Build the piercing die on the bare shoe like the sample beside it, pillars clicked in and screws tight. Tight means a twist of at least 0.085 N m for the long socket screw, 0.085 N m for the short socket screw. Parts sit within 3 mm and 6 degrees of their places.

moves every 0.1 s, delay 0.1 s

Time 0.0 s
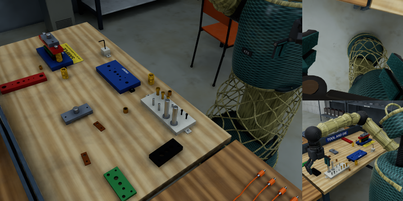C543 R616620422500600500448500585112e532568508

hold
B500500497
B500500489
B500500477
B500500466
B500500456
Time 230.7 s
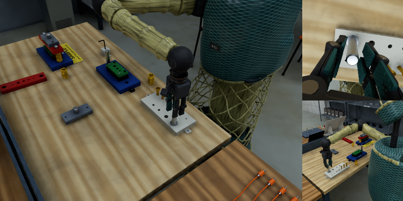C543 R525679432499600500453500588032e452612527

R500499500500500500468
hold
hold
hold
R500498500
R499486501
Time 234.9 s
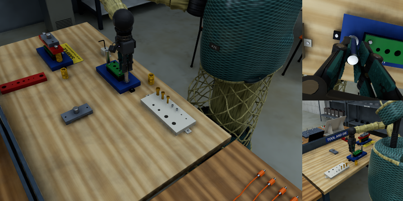C543 R472675499499600500448499585017e441618614

R500507500
R500507500
R500508500
R500511500
R500511500
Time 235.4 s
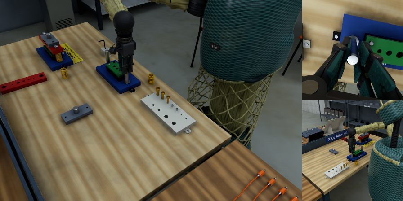C543 R473677499498600500448499585017e440619614

R500511500
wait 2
R500504500
R500498500e500502499
R500497500
hold
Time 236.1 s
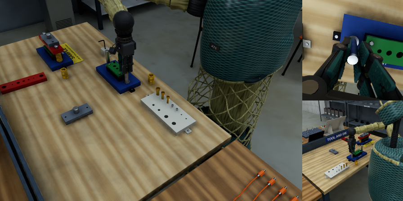C543 R473677499499600500448499585017e440619614

hold
hold
R500499500500500500511
hold
hold
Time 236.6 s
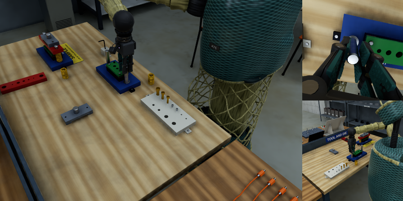C543 R472676499499600500448499585026e440619614

hold
R501499499
R501493499
R500485500
R500481500
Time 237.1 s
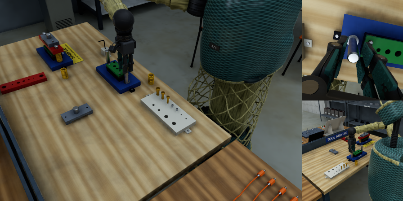C543 R472674499499600500448499585028e440618614

R501481500
R501488500
hold
hold
hold
R500500499501500500472
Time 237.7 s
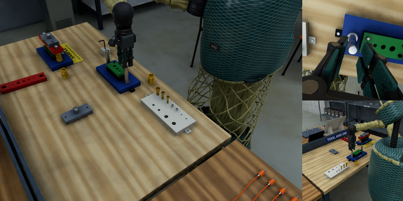C543 R473668499499600500448499585028e441615615

hold
hold
R501500500
hold
hold
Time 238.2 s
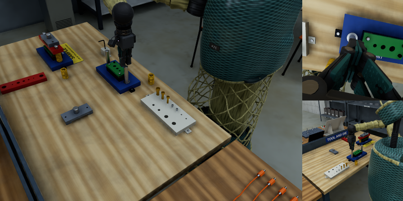C543 R473668499499600501448499585000e441615614

R500501500
R500503500e499506501
R501505500
R501508500
R501511500
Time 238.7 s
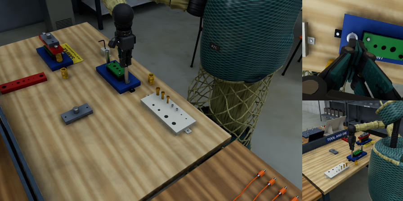C543 R473670499499600501448499585000e441616614

R500511500
R500516500
R499520500500500500500
R500522500
hold
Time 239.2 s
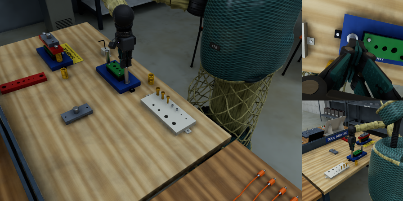C543 R473670499498600500448499585000e441616614

hold
hold
R500507500
R500494500e500499501
R500491500
R501493500
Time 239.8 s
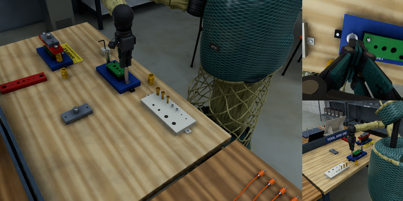C543 R472669499499600500448499585000e441616614

hold
hold
R507493500500500500540
R517486502500500500540
R529491503500500500540
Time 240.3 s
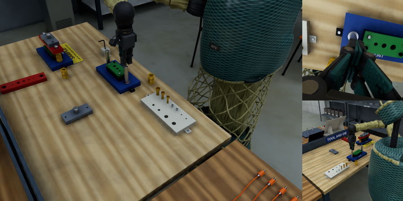C543 R475666499499600500448499585002e441615614

R537502504500500500533e498499492
R537515504500499499500e497506489
R533524503e496508490
R526526502500499499500e497509489
R520524502e497509493
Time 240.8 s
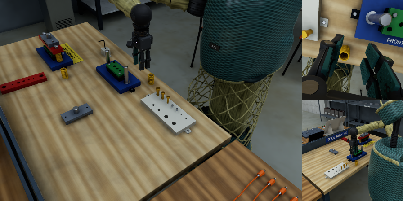C543 R492672501499600500447499585043e440615609

R514520502e498509494
R509514501500500499500
R506508500
hold
hold
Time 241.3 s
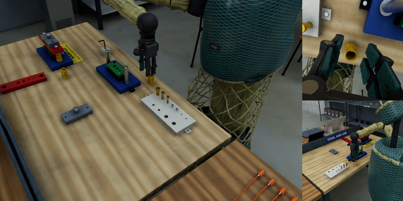C543 R498680501500600500447500585043e439618606

hold
R506506505
R511513510
R510517510
R507518506
R504516502e499511499
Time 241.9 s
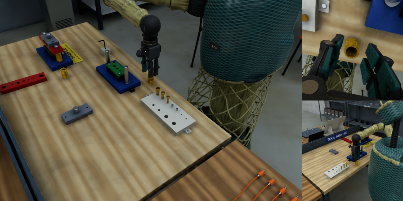C543 R501685505500600500447500585043e439620607

R501512500
R500507500
hold
hold
hold
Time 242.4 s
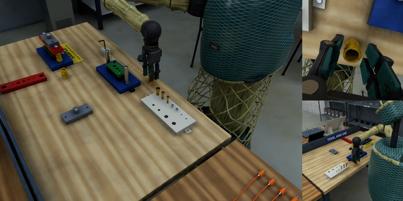C543 R502690505500600500447500585043e438623607

R500500500500500500460
R501500500500500500460
R501500500500500500460
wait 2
R500499499500500500467
hold
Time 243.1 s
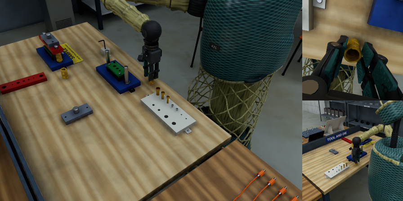C543 R502690505500600500447500585028e438623607

hold
R500493500
R498480500
R492468498e502485507
R483462496e503485510
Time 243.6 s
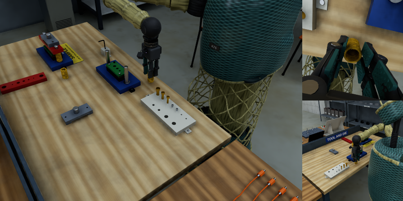C543 R502686505500600500447500585028e439621607

R475460494e504485510
R469460493500501500500e504486511
R467460492e504486509
R467461492500501501500e503488507
R468468492
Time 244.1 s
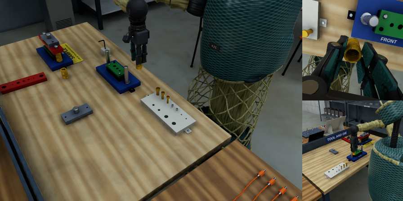C543 R486663502500600500448501585028e441613613

R469478493500501501500
R474491494
R483505496
R492509498
R498505499
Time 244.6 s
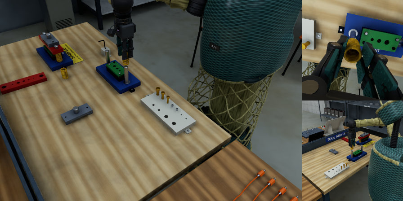C543 R473657499500600500449500586028e442611615

hold
hold
hold
R501503500501500499500
R501506500
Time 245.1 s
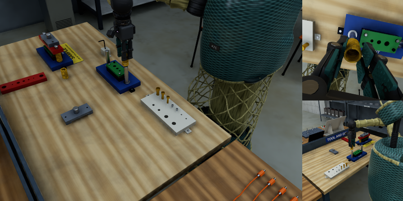C543 R472658499500600500449500586028e442611615

R500506499e499505498
R500505499e499505499
R501504500e499505501
R501504500e500502500
hold
